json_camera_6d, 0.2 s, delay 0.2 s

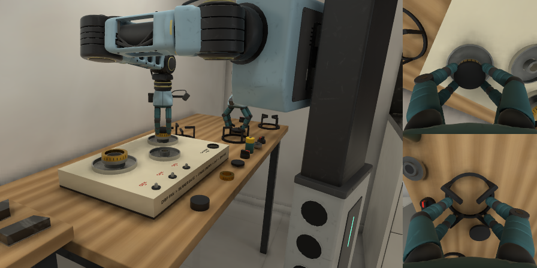R 153 -39 1220, -3 96 28, -89 -15 42, 56, tips 19 -37 131, 19 35 131, -19 35 131, -19 -35 131. L -134 -20 979, -3 96 28, 12 28 -95, 39, tips 19 27 130, 19 -28 131, -19 -28 131, -19 27 131. Base. Camera 361, 3 -96 -28
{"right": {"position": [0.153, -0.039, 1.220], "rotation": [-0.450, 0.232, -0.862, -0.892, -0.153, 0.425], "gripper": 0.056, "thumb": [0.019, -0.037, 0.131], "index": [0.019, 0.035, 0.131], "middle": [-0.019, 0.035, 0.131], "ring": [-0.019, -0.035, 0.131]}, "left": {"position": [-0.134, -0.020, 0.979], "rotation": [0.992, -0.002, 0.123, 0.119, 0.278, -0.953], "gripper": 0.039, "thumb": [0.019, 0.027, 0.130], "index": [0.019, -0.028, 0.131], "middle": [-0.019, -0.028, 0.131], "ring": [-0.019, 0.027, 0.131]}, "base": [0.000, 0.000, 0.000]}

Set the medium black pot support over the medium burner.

{"right": {"position": [0.153, -0.036, 1.220], "rotation": [-0.450, 0.232, -0.862, -0.892, -0.156, 0.424], "gripper": 0.065, "thumb": [0.019, -0.041, 0.131], "index": [0.019, 0.041, 0.131], "middle": [-0.019, 0.040, 0.131], "ring": [-0.019, -0.040, 0.131]}, "left": {"position": [-0.133, -0.018, 0.980], "rotation": [0.993, -0.002, 0.122, 0.118, 0.280, -0.953], "gripper": 0.024, "thumb": [0.019, 0.010, 0.125], "index": [0.020, -0.001, 0.121], "middle": [-0.018, 0.000, 0.120], "ring": [-0.018, 0.001, 0.122]}, "base": [0.000, 0.000, 0.000]}
